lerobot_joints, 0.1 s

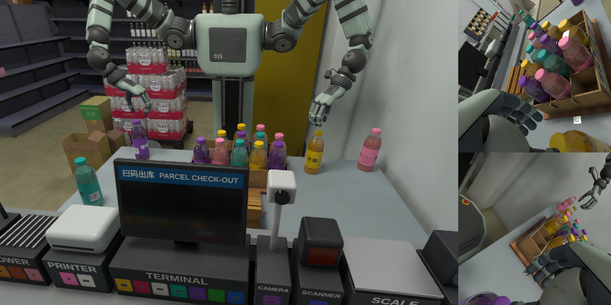R joints 152 40 -14 117 -6 -44 -120, 364 -287 144, 0 1 -100, -8 100 1, 37, tips 12 14 105, 18 64 105, 3 64 105, -10 64 102. L joints 143 20 -45 121 -53 -16 -81, 381 334 144, 0 0 -100, -64 77 0, 36, tips 13 -15 105, 18 -64 105, 3 -63 106, -11 -64 102. Torso joints 622. Base. Camera 1199 130 468, -86 -10 -49, -12 99 0
{"right_j1.pos": 151.9, "right_j2.pos": 39.9, "right_j3.pos": -13.7, "right_j4.pos": 116.7, "right_j5.pos": -6.4, "right_j6.pos": -44.1, "right_j7.pos": -119.9, "right_grip.pos": 46, "right_thumb_x.pos": 12.3, "right_thumb_y.pos": 14.4, "right_thumb_z.pos": 104.7, "right_index_x.pos": 18.2, "right_index_y.pos": 64.0, "right_index_z.pos": 105.2, "right_middle_x.pos": 2.9, "right_middle_y.pos": 64.1, "right_middle_z.pos": 105.2, "right_ring_x.pos": -10.1, "right_ring_y.pos": 64.1, "right_ring_z.pos": 101.8, "left_j1.pos": 142.5, "left_j2.pos": 20.4, "left_j3.pos": -44.7, "left_j4.pos": 121.4, "left_j5.pos": -52.7, "left_j6.pos": -15.8, "left_j7.pos": -80.9, "left_grip.pos": 44, "left_thumb_x.pos": 12.9, "left_thumb_y.pos": -15.0, "left_thumb_z.pos": 104.8, "left_index_x.pos": 17.8, "left_index_y.pos": -63.6, "left_index_z.pos": 105.3, "left_middle_x.pos": 3.3, "left_middle_y.pos": -63.2, "left_middle_z.pos": 105.7, "left_ring_x.pos": -10.5, "left_ring_y.pos": -63.6, "left_ring_z.pos": 102.5, "t1.pos": 621.8, "forward.pos": 0.0, "left.pos": 0.0, "turn_left.pos": 0.0}

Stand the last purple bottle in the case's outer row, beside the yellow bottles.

{"right_j1.pos": 151.9, "right_j2.pos": 40.1, "right_j3.pos": -16.0, "right_j4.pos": 114.0, "right_j5.pos": -6.6, "right_j6.pos": -47.2, "right_j7.pos": -122.0, "right_grip.pos": 46, "right_thumb_x.pos": 12.3, "right_thumb_y.pos": 14.5, "right_thumb_z.pos": 104.7, "right_index_x.pos": 18.2, "right_index_y.pos": 64.0, "right_index_z.pos": 105.2, "right_middle_x.pos": 3.0, "right_middle_y.pos": 63.6, "right_middle_z.pos": 105.2, "right_ring_x.pos": -10.0, "right_ring_y.pos": 63.3, "right_ring_z.pos": 101.7, "left_j1.pos": 142.5, "left_j2.pos": 20.4, "left_j3.pos": -44.7, "left_j4.pos": 121.3, "left_j5.pos": -52.7, "left_j6.pos": -15.9, "left_j7.pos": -80.9, "left_grip.pos": 44, "left_thumb_x.pos": 13.0, "left_thumb_y.pos": -14.9, "left_thumb_z.pos": 104.8, "left_index_x.pos": 17.4, "left_index_y.pos": -63.9, "left_index_z.pos": 105.8, "left_middle_x.pos": 3.3, "left_middle_y.pos": -63.2, "left_middle_z.pos": 105.7, "left_ring_x.pos": -10.4, "left_ring_y.pos": -64.0, "left_ring_z.pos": 102.4, "t1.pos": 621.8, "forward.pos": 0.0, "left.pos": 0.0, "turn_left.pos": 0.0}
